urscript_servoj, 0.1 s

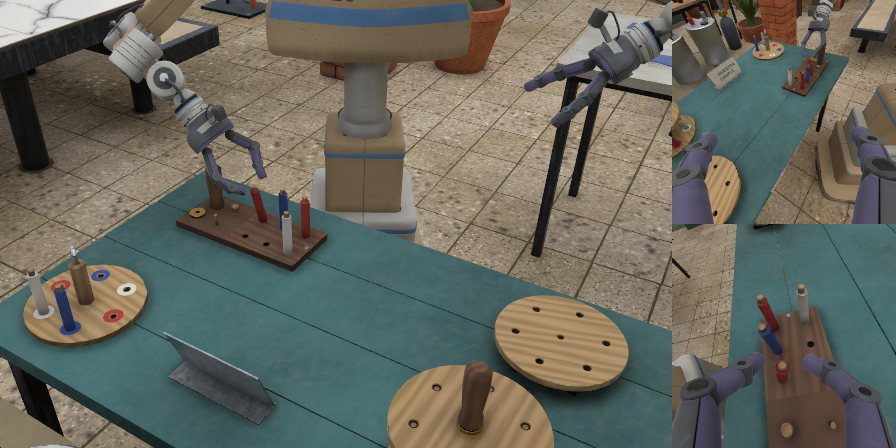R joints 7 47 -9 115 -69 -11 155, 356 -222 118, 33 64 -69, 75 -63 -23, 36, tips 0 -27 146, 0 26 147. L joints 78 58 -58 77 -83 39 118, 432 279 318, 8 -82 -56, -100 -6 -5, 126, tips 0 75 146, 0 -74 147. Torso joints 566. Base. Camera 1457 -38 776, -82 -2 -57, -2 100 0
servoj([0.1240, 0.8254, -0.1531, 2.0099, -1.2067, -0.1853, 2.7113]) # right
rq_move(182) # right
set_thumb([0.000, -0.027, 0.146]) # right
set_index([0.000, 0.026, 0.147]) # right
servoj([1.3641, 1.0166, -1.0198, 1.3423, -1.4515, 0.6846, 2.0537]) # left
rq_move(0) # left
set_thumb([0.000, 0.075, 0.146]) # left
set_index([0.000, -0.074, 0.147]) # left
set_torso([0.566])
set_base([0.000, 0.000, 0.0000])

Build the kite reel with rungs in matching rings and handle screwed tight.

servoj([0.1198, 0.8234, -0.1560, 2.0001, -1.2049, -0.1756, 2.6952]) # right
rq_move(183) # right
set_index([0.000, 0.027, 0.147]) # right
